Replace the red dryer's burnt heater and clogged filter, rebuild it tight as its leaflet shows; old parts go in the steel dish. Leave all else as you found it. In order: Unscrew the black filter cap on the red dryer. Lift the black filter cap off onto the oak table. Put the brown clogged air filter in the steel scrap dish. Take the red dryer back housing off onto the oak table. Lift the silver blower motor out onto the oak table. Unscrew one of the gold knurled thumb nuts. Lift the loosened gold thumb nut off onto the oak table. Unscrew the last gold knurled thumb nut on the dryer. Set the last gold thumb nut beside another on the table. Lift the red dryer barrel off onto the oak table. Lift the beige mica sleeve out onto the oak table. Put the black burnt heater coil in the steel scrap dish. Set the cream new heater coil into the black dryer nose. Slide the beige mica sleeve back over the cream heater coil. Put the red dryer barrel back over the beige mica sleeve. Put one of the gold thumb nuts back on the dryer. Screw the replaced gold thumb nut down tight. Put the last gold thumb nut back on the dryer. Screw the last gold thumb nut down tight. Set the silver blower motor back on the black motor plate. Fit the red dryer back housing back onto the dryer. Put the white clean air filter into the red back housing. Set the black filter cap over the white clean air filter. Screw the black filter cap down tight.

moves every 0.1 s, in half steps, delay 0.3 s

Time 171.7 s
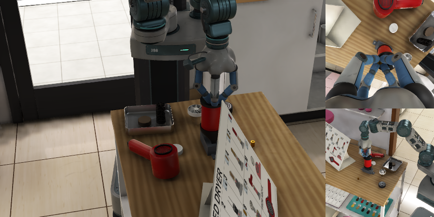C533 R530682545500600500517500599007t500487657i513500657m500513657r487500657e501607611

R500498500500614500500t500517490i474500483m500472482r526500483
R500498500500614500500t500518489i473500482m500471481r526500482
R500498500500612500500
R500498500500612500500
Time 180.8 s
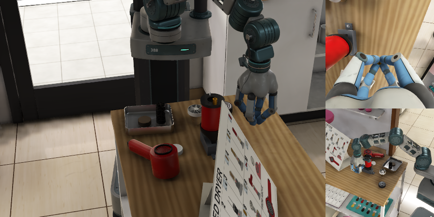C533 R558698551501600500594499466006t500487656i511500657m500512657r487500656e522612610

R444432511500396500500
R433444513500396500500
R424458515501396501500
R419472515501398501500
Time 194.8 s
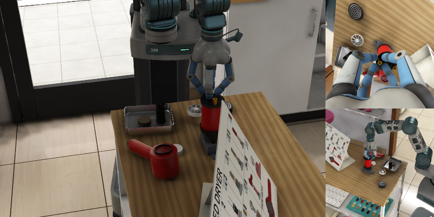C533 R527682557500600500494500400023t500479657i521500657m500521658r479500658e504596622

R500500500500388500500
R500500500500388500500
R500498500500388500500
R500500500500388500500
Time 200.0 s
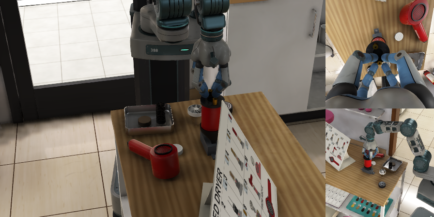C533 R527682557500600500430500571023t500479657i521500657m500521657r479500657e510596624

R500500500500390500500
R500500500500388500500
R500500500500386500500i501500500
R500500500500386500500
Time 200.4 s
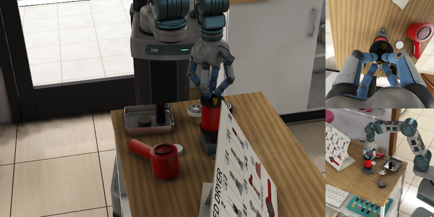C533 R527682557500600500401500516023t500479657i520500658m500521658r479500657e508596623

R500500500500388500500
R500500500501388499500
R500500500501388499500
R499500499500388500500
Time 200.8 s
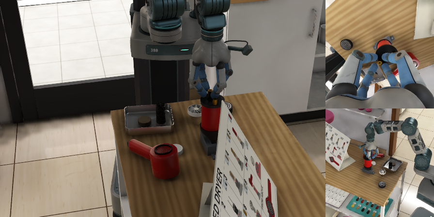C533 R527682557500600499416500446023t500479657i521500658m500521658r479500657e506596623

R499498499500388500500
R500498500500388500500
R499500501500388500500
R499500501500388500500
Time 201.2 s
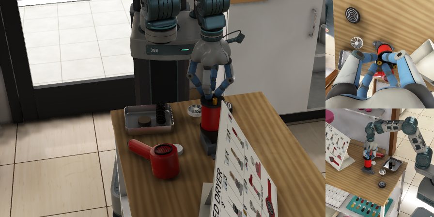C533 R527682557500600500483500401023t500479657i521500658m500521658r479500657e503596622

R500500500500388500500
R501500499500388500500
R500500500500388500500
R500500500500388500500
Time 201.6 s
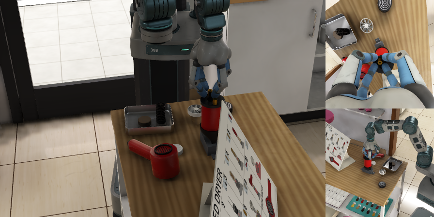C533 R527682557500600500569500428023t500479657i521500658m500521658r479500657e500597621

R500500500500388500500
R500500500500388500500
R499500501500388500500
R500500500500388500500
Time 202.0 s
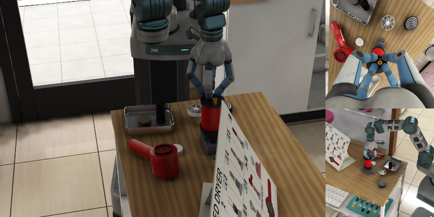C533 R527682557500600500600500492023t500479657i521500658m500521658r479500657e499598620

R500500500500388500500
R500500500499388499500t500504501i494500500m500495500r505500500
R500500500499388499500
R500498500500412500500t500504500i494500500m500495500r505500500
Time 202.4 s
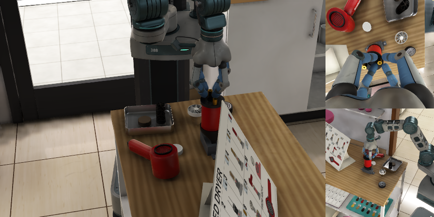C533 R527682557500600501566500575023t500479657i521500658m500521658r479500657e497599620

R500500500500456500500t500506500i494500500m500495500r505500500
R500500500t500506500i494500500m500495500r505500500
Rt500505500i499500499m500495500r505500500
R500500500500500500500t500504497i493500496m500493496r507500496
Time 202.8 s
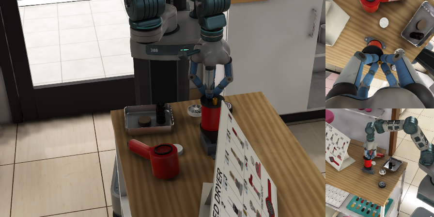C533 R527682557500600500513500599014t500483658i516500658m500516658r484500657e496600619

Rt500511493i481500489m500482489r518500489
Rt500517489i472500483m500474483r525500483
R500498500500526500500t500513492i478500487m500479487r520500487
R500498500500570500500r520500488e499500501
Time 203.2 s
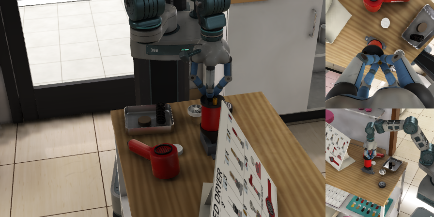C533 R527682557500600500511500599009t500486658i514500658m500514658r486500658e496600620

R500498500499600501500t500513493i478500487m500478487r521500487
R500498500499610501500t500515492i475500484m500476485r524500485
R500498500500612500500t500517490i472500481m500474482r526500482
R500498500500614500500i471500480m500472481r527500481
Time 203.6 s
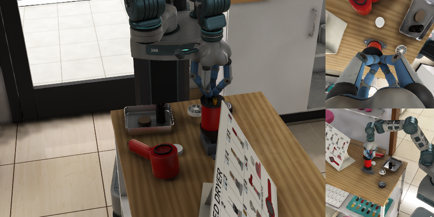C533 R527682557500600500542500591007t500487656i513500657m500513657r487500657e496600620

R500498500500614500500
R500498500500612500500r527500482
R500498500500612500500
R500498500500612500500
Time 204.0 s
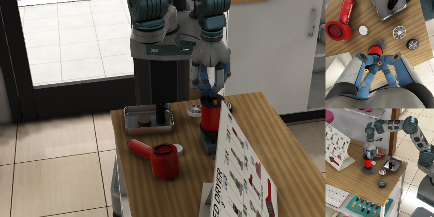C533 R527682557500600500595500530006t500488656i512500657m500513657r487500657e498599620

R500498500500612500500
R500498500500612500500
R500498500500614500500
R500498500500614500500
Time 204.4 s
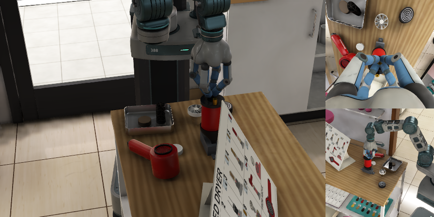C533 R527682557500600500587500450006t500488656i512500657m500513657r487500657e499598621

R500498500500612500500
R500498500500612500500e504498502
R500498500500612500500
R499498499500612500500
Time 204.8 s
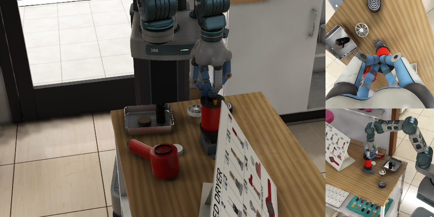C533 R527682557500600500521500402006t500487657i512500657m500513657r487500657e502597621

R500498500500612500500
R500498500500612500500
R500498500500614500500
R500498500500614500500
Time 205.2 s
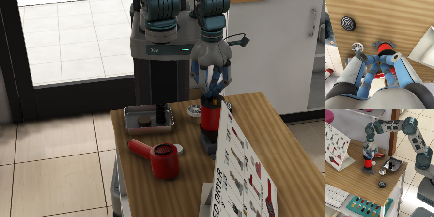C533 R527682557500600500443500418006t500487657i512500657m500513657r487500657e504596622

R500498500500612500500
R500498500500612500500
R500498500500612500500
R500498500500614500500
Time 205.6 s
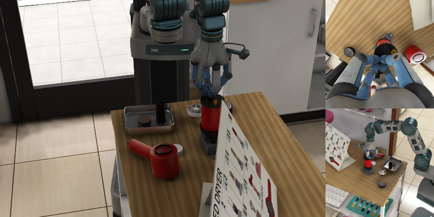C533 R527682557500600500401500487006t500487657i512500657m500513657r487500657e506596622

R500496500500588500500
R500492500500544503500
hold
R500492500500502500500
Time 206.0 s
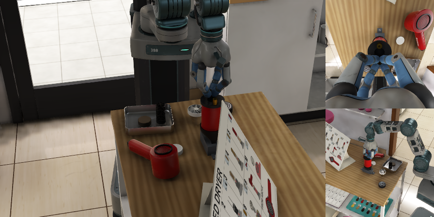C533 R527682557501600500426500567006t500488656i512500657m500513657r487500657e510596624

hold
hold
Rt500513493i478500487m500479487r522500487
Rt500504498i492500496m500492496r508500496
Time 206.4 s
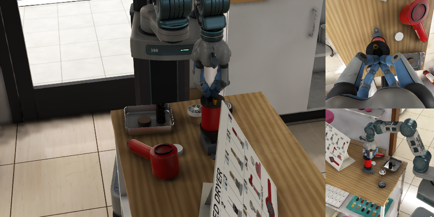C533 R527682557500600500430500571006t500488656i512500657m500513657r487500657e510596623

Rt500499500i501500500m500501500r499500500
Rt500497500i503500500m500503500r497500500
R499494501t500495499i505500499m500504499r496500499
Rt500492500i509500499m500507499r493500499
Rt500494501i507500500m500506500r494500500
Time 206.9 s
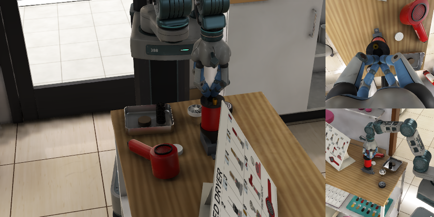C533 R527682557500600500430500571008t500487657i513500658m500514658r486500658e510596624

hold
hold
hold
R500498500
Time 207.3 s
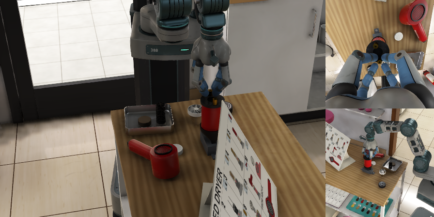C533 R527681557500600500430500571022t500479657i521500657m500521657r479500657e510596624

R500486500
R501474501500496500500t500493500i506500500m500506500r494500500
R498464507500474500500t500482500i518500500m500518500r482500500
R494460517500446500500t500480500i520500500m500520500r480500500
R489464532500422500500
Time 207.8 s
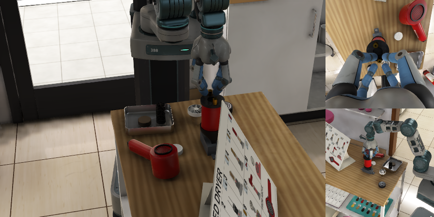C533 R527679557500600500430500571025t500478657i522500657m500522657r478500657e510595624

R487474545500406500500
R484488553500398500500m500503500r497500500
R482502557500396500500e462482544
R482514555503396500500
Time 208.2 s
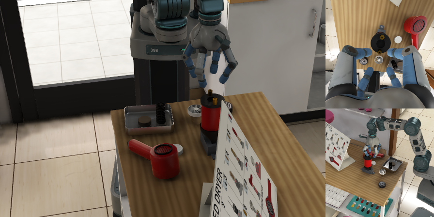C533 R525671563500600499403500525066t500457657i542500657m500542657r458500657e506592631

R484526548503396500500
R489536541503396500500
R490542534500396500500
R490548528500396500500
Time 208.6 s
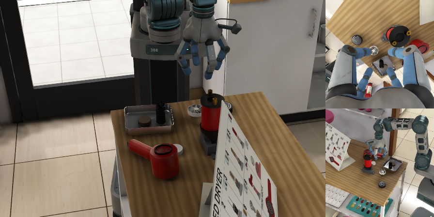C533 R522674574500600500413500450067t500457657i543500657m500543657r457500657e499588640

R493552522500396500500
R495554518500398500500
R495554513500398500500
R495554510501396501500
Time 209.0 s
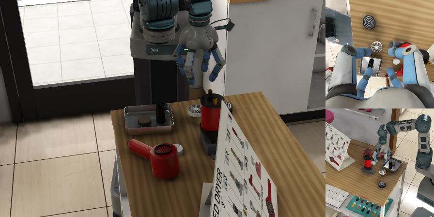C533 R520683580500600499463499407067t500457657i543500657m500543657r457500657e495588641

R498556507501396501500
R500554506501396499500
R498552504501404499500
R499544501499432499500
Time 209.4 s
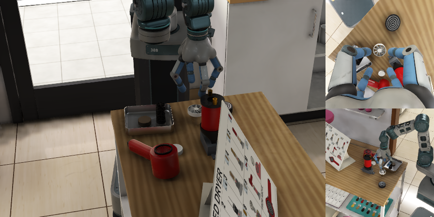C533 R519694583499600500538500408067t500457657i543500657m500543657r457500657e494589638

R500534500499462499500
R500516500
R500504500500496500500
R500500500
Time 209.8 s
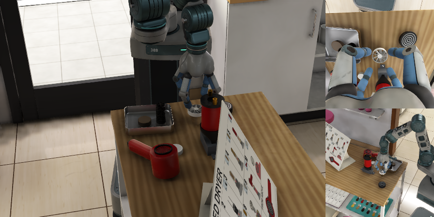C533 R519706583500600500585500447067t500457657i543500657m500543657r457500657e494592631

hold
hold
hold
hold
R500508500
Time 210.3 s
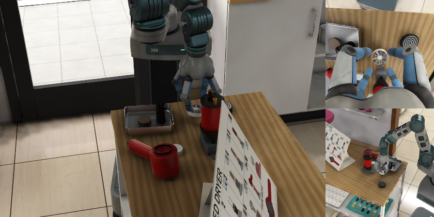C533 R519706583500600500586500448067t500457657i543500657m500543657r457500657e494592630

R501518499
R501530499
R500534500t500505500i495500500m500495500r505500500
R500530500
R500520500t500505500
R499510501t500505500i496500500m500495500r505500500
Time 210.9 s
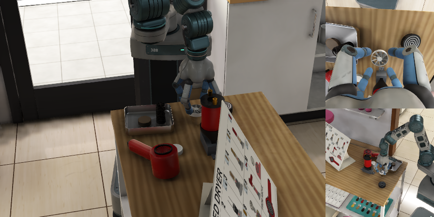C533 R519710583500600500586500448067t500457657i543500657m500543657r457500657e496594628

Rt500505500i496500500
Rt500505500i496500500m500496500r505500500
Rt500505500i496500500m500495500r505500500
Rt500499500i496500500m500501500r500500501
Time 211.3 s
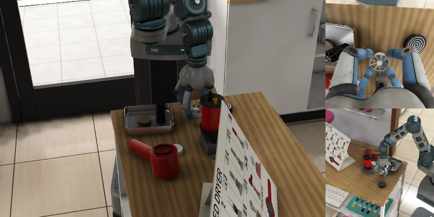C533 R519715583500600500586500448054t500464657i537500657m500537657r463500657e497595625

Rt500503499i496500499m500495499r505500499
R500498500t500509496i488500495m500487495r513500495
R500488500t500515494i481500492m500479491r521500491
R500472500t500515494i479500491m500478491r522500490
R501444499t500514495i480500492r521500491
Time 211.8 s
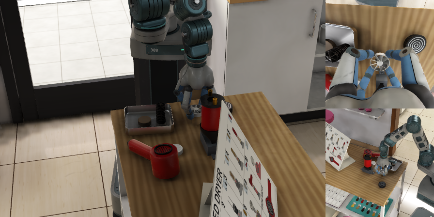C533 R519715583500600500586500448050t500466658i534500658m500535658r465500658e497595625

R501418499
R502400496500502500500
R502394490
R505394479501502501500
